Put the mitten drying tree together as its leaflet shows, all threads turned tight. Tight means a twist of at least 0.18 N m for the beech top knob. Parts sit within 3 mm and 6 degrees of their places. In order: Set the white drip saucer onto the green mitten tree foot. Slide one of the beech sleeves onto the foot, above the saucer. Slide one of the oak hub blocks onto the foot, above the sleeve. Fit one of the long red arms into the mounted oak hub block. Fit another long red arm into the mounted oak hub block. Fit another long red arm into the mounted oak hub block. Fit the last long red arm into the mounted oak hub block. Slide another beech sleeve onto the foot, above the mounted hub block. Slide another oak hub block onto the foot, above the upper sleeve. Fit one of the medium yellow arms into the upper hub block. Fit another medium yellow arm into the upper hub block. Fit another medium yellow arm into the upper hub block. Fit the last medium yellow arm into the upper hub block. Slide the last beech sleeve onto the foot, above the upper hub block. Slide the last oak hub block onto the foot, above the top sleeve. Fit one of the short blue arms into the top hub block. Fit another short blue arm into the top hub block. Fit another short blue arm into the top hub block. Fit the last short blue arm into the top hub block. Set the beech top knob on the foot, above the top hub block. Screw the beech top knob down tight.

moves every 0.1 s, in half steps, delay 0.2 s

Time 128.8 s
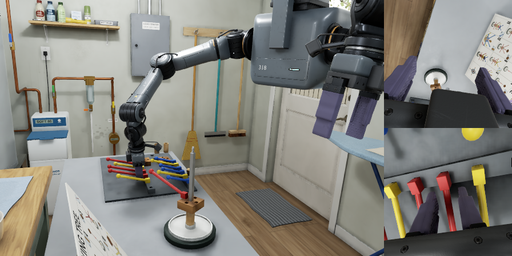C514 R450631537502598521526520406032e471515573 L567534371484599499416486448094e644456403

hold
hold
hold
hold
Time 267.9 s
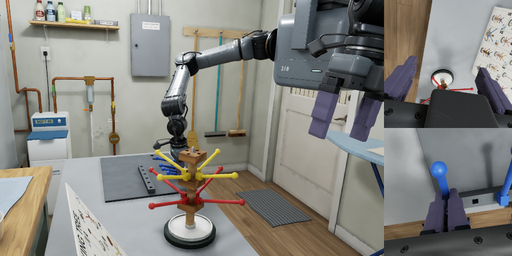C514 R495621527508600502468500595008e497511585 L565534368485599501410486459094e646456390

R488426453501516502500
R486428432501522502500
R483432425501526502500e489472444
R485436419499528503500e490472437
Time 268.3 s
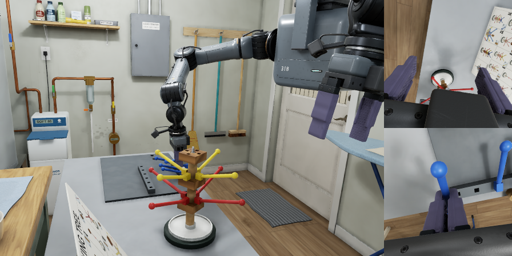C514 R492606517507600502479500598008e495505582 L565534368485599501410486459094e646456390

R485436419499528503500e492456436
R485438419501528502500e496438425
R482434418501528502500e504430422
R482434418499528503500e507434425
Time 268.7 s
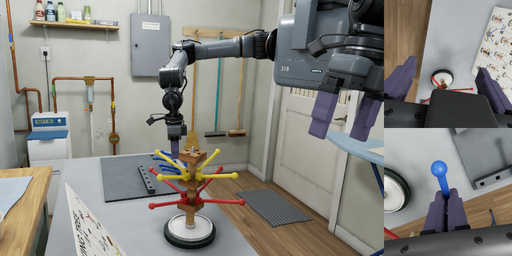C514 R489592500505600500501500600008e493495567 L565535368485599501410487459094e646456390

R484436422501530502500e512446427
R483438420501530502500e520450424
R485436419502528504500e526452424
R483434420502528504500e533452420
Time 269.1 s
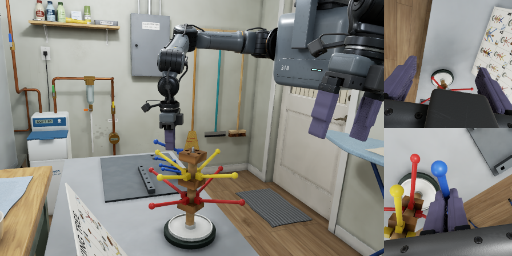C514 R485579484504600499520500598008e496482550 L565535368485599501410487459094e646456390

R483436420501528502500e539460418
R485436419501528502500e547466417
R486438421502528504500e557474410
R489448424502526504500e564490410
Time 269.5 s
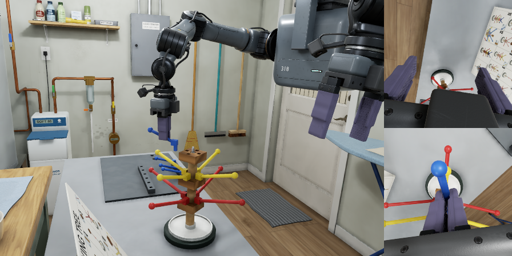C514 R482565466502600500541499591008e505473531 L565534368485599501410486459094e646456390

R499464431501524502500e563502419
R513492453501516502500e541506450
R518514477e514504483
R513516494e498506501
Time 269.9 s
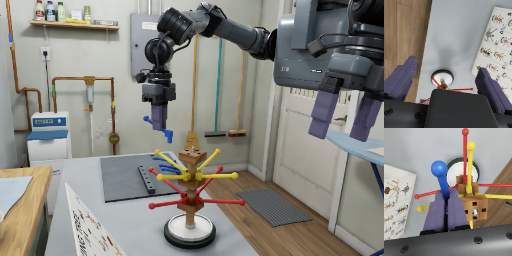C514 R481555451500600500558500582008e518472514 L565534368485599501410487459094e646456390

R504506498e497502503
hold
R500500500
R503500503
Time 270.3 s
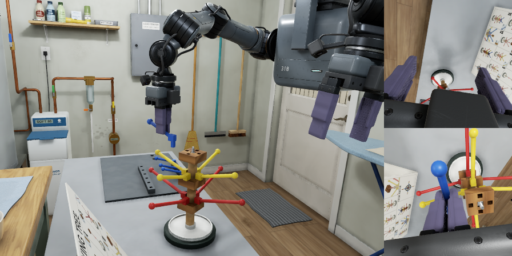C514 R483557449500600500559500581008e518473514 L565534368485599501410486459094e646456390

R511502515500502500500
R521504528
R533506542
R542508547
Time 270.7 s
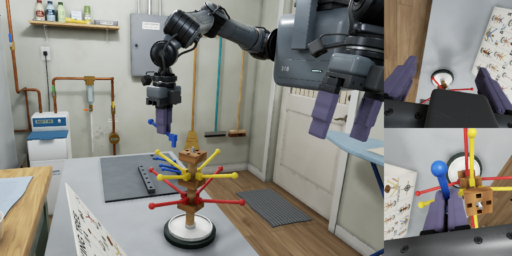C514 R485558451500600500559500581008e514471519 L565534368485599501410486459094e646456390

R534514540
R523522527
R512524512
R503520503
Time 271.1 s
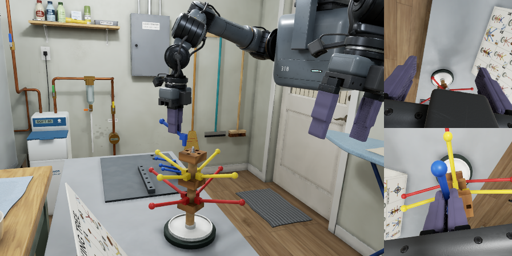C514 R493561461500600500559500581008e507470530 L565534368485599501410486459094e646456390

R500516500
R500514500
R500508500
hold
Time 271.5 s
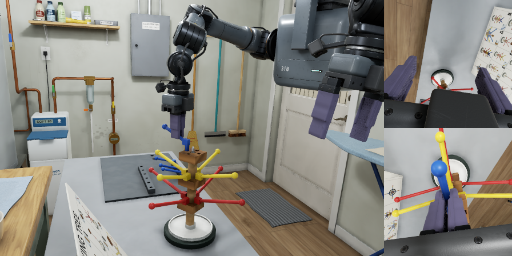C514 R493564461500600500559500581008e506472530 L565534368485599501410486459094e646456390

R500500500
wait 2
R500506500
R500514500
R500518500
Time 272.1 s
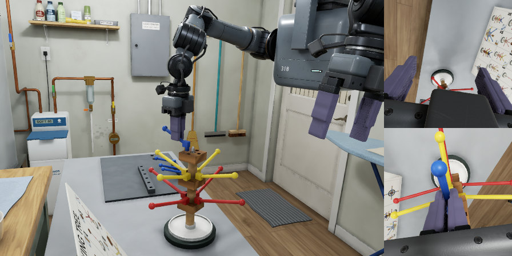C514 R493565461500600500559500581008e506473530 L565534368485599501410486459094e646456390

R500516500500500500518
hold
hold
hold
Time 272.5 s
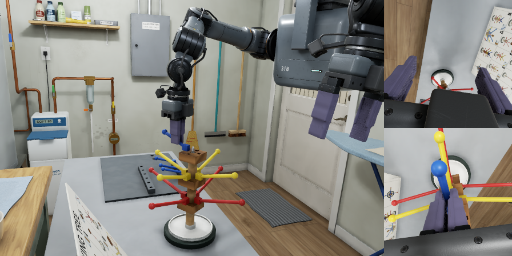C514 R493568461500600500559500581008e506474530 L565534368485599501410486459094e646456390

hold
hold
R500500500
hold
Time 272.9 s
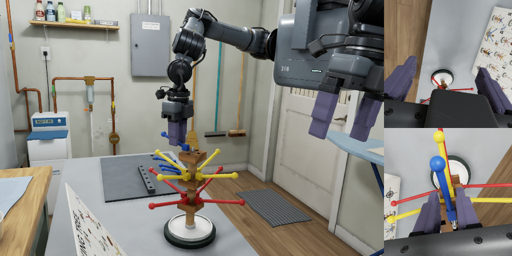C514 R493569461500600500559500581026e506475530 L565534368485599501410486459094e646456390

hold
R498480501
R493456505
R482438519498504501500
R473436538498512501506e490452543
R477470562499532503500e479468563
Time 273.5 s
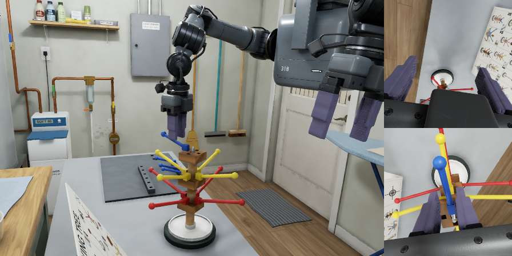C514 R491559464499600499561501579026e505470533 L565534368485599501410486459094e646456390

R486508580500550504500e467498581
R494532587500558504500e466516584
R493538586498558505500e472520577
R495542585500558504500e482508569
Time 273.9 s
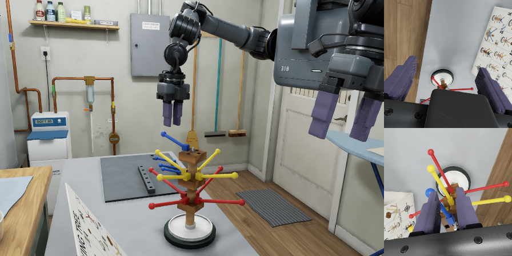C514 R488560481496600499586504551032e499467549 L565534368485599501410486459094e646456390

R497542584500560504500e486510565
R497542584501560506500e487518562
R498546586502558506500e488528559
R496548587502558506500e491530556
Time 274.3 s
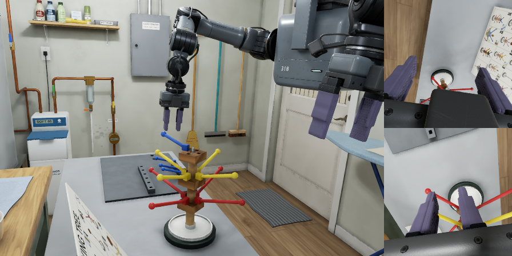C514 R487569498492600502599508514032e495471564 L565534368485599501410486459094e646456390

R496552587503558503500e493534555
R498554586503558503500e496532552
R498558588504558505500e499532548
R498562588504560505500
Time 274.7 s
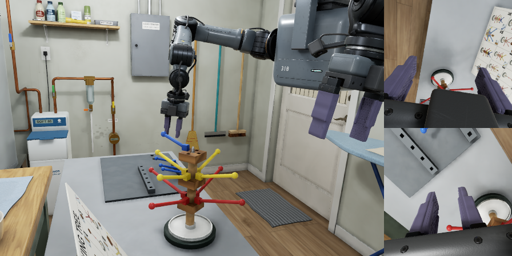C514 R486582519491599508593512465032e494478576 L565534368485599501410486459094e646456390

R498564586504560505500
R498566586505558502500
R500568587505558502500
R499570585505558502500
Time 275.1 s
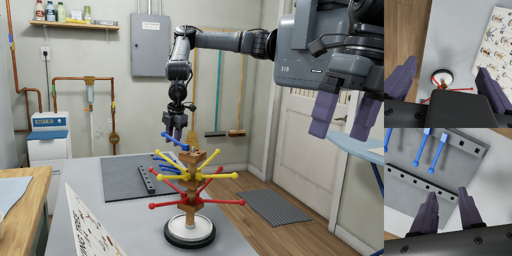C514 R486594536493599515571515432032e494486587 L565534368485599501410486459094e646456390

R501570582505556502500
R500570572504548500500
R501572558504538500500e513554525
R500560535503524501500e512552517
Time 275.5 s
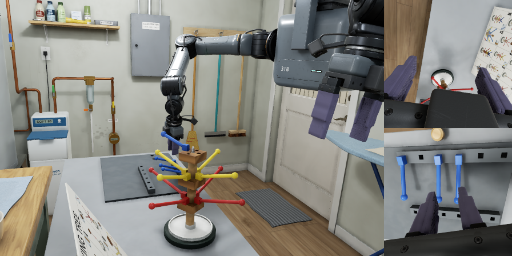C514 R485612555501598521534519408032e497496595 L565534368485599501410486459094e646456390

R501546517500512500500e506534504
R499524503e501516497
hold
hold
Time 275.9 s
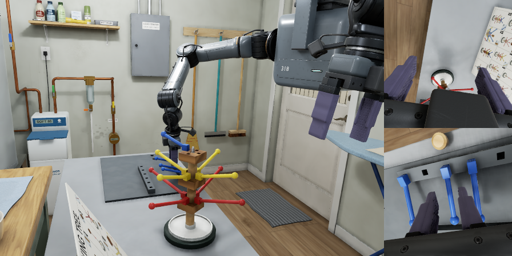C514 R486620559502598521526520406032e498504597 L565534368485599501410486459094e646456390

hold
R499514503
R501528506
R503534507
R501534506
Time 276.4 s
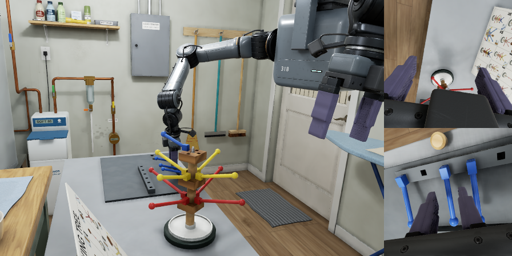C514 R486623560502598521526520406032e498505597 L565534368485599501410486459094e646456390

R501530506
R501524506
R499514503
hold
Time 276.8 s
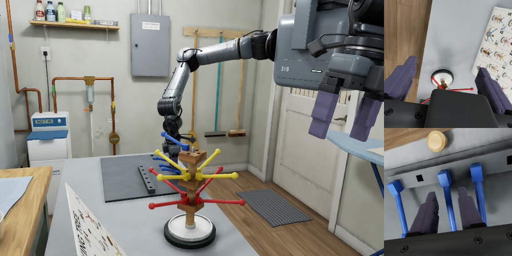C514 R486629561502598521526520406032e499509595 L565534368485599501410486459094e646456390

hold
R500500500500500500468
hold
hold
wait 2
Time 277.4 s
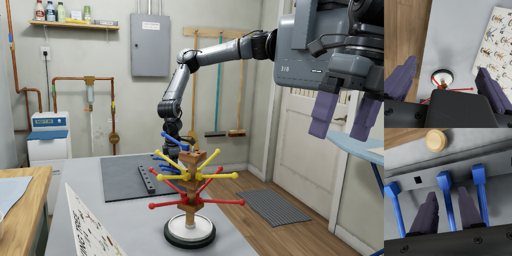C514 R486630561502598521526520406032e499509595 L565534368485599501410486459094e646456390

hold
hold
hold
R500488500
R500474500
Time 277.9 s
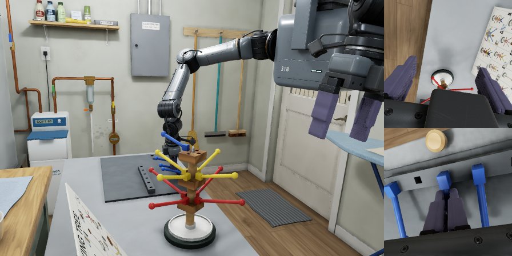C514 R486630561502598521526520406008e499509595 L565534368485599501410486459094e646456390

R497468499
R497466499
R497454497
R498440490500496500500e498466510
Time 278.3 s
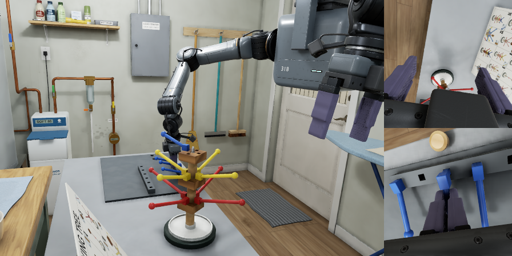C514 R485625561502598521526520406008e499506598 L565534368485599501410486459094e646456390

R505434465500480500500
R515434439501466502500
R523442423501458502500
R525448417501454502500
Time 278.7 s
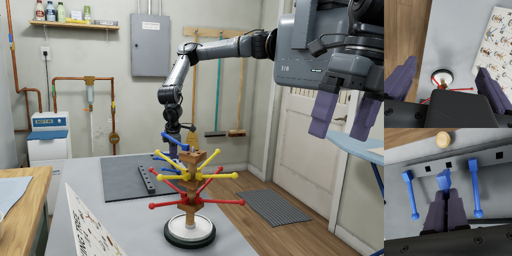C514 R486612555500598521536520409008e497499597 L565534368485599501410486459094e646456390

R525454417500452500500e484478437
R527454415500452500500e484466428
R527454415498452501500e487454425
R527454415498452501500
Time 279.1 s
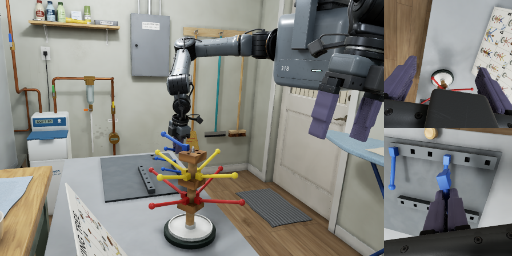C514 R492601537491598519565520427008e494494584 L565534368485599501410487459094e646456390

R527454415498454501500
R528454412498454501500e503454425
R527454415498452501500e507446425
R527452415497452499500e511456434
